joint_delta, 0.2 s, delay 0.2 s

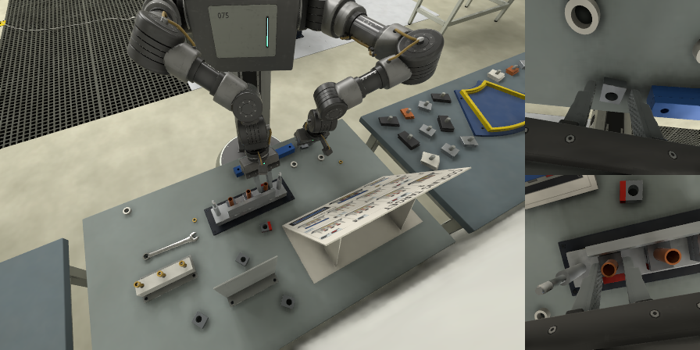R joints 107 -8 -124 85 -48 1 -19, 584 51 72, 31 14 -94, 41 -91 0, 27. L joints 97 34 -117 119 -64 14 8, 370 216 19, -33 -9 -94, 25 -97 0, 42. Torso joints 695. Base. Camera 961 40 741, -53 1 -85, 3 100 -1

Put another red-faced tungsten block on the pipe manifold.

R499500500499501500499473 L495499499501502494499500
